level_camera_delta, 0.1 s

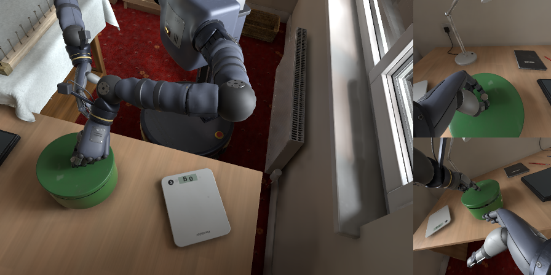R -226 731 569, 76 56 -34, -48 12 -87, 96, tips 15 -12 123, 21 106 124, 4 106 125, -13 107 122, -28 104 102. L -261 711 352, -52 85 -8, -16 0 99, 7, tips 15 -31 124, 15 -60 126, 7 -45 63, -10 -42 57, -22 -42 51. Camera 842, 12 84 53, 99 -14 0

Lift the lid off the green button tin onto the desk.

R500500500500500500500 L514485484500498500493t502481494i503518493m500500500r499499499l501501500
